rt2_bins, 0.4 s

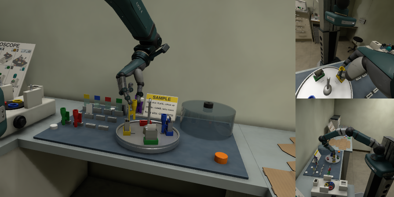R 447 -304 136, -40 -19 -90, -43 90 0, 5, tips 15 31 124, 16 59 126, 6 44 69. Base. Camera -186 -270 313, 96 -12 -26, -10 -99 7

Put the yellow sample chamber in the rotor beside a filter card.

0 128 128 121 128 128 128 255 128 128 128 128 128 128 128 128 128 128 128 128
